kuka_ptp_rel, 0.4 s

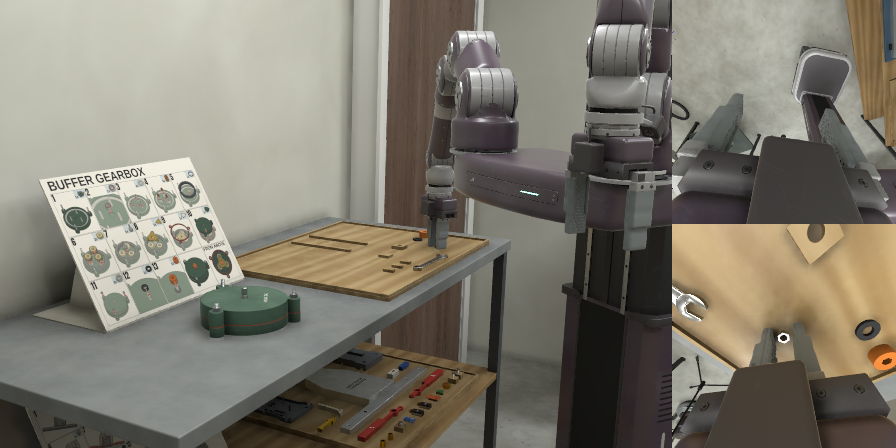R joints 112 60 34 53 0 33 -119, -119 -622 22, 0 1 -100, 12 -99 -1, 24. L joints 39 -1 19 133 0 28 -39, 246 340 275, 0 0 -100, 0 -100 0, 94. Torso joints 858. Base. Camera 973 1089 483, -41 -89 -20, -91 42 1

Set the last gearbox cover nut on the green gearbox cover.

R: PTP_REL {A1 0.03, A2 -0.08, A3 0.13, A4 0.09, A5 0.02, A6 -0.35, A7 -0.05}
R: GRIP(6.9)
